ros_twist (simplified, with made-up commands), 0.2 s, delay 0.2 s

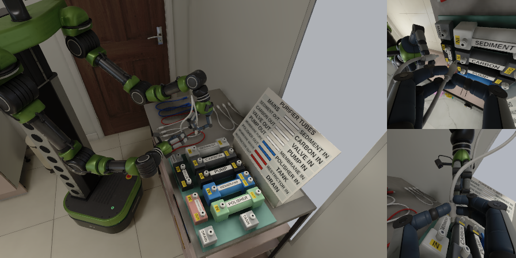R 672 -31 1030, 64 75 20, 53 -61 59, 4, tips 0 -9 125, 12 11 131, -12 12 132. L 727 -11 1039, -12 -63 -77, 85 33 -40, 0, tips 0 8 127, 12 -14 132, -12 1 126. Base. Camera 870 -717 1757, -16 70 -70, 97 23 1

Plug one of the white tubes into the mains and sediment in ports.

right_twist: {linear: {x: -0.084, y: -0.085, z: -0.074}, angular: {x: 0.42, y: 0.60, z: -0.16}}
right_gripper: {position: 0.000}
right_thumb: {thumb_x: 0.000, thumb_y: -0.005, thumb_z: 0.004}
right_index: {index_x: 0.000, index_y: 0.000, index_z: 0.005}
right_middle: {middle_x: 0.000, middle_y: 0.005, middle_z: 0.006}
left_twist: {linear: {x: 0.002, y: 0.003, z: -0.082}, angular: {x: 0.03, y: 0.00, z: 0.00}}
left_gripper: {position: 0.000}
left_thumb: {thumb_x: 0.000, thumb_y: 0.000, thumb_z: 0.000}
left_index: {index_x: 0.000, index_y: 0.000, index_z: 0.000}
left_middle: {middle_x: 0.000, middle_y: 0.000, middle_z: 0.000}
cmd_vel: {linear: {x: 0.000, y: 0.000}, angular: {z: 0.00}}
